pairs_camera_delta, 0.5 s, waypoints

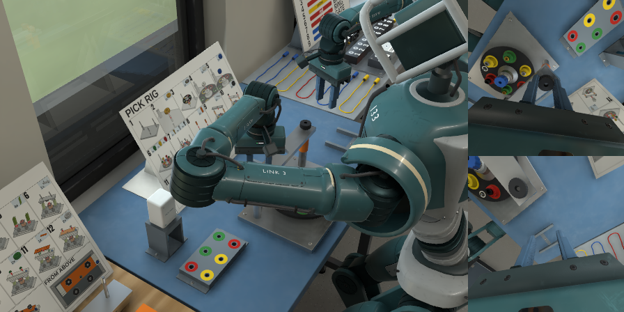R 249 -153 1446, 1 78 63, -56 -51 65, 41. L 58 39 1254, 1 78 63, -100 0 1, 28. Base. Camera 1780, -1 -78 -63

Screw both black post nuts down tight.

R: position x=+30 y=-12 z=+36 rotation rx=-0.2 ry=-31.1 rz=-25.1 | L: position x=+1 y=+0 z=+0 rotation rx=+0.0 ry=+0.4 rz=+0.2 grip=-13 | base forward=+0 left=+0 turn_left=+0.0
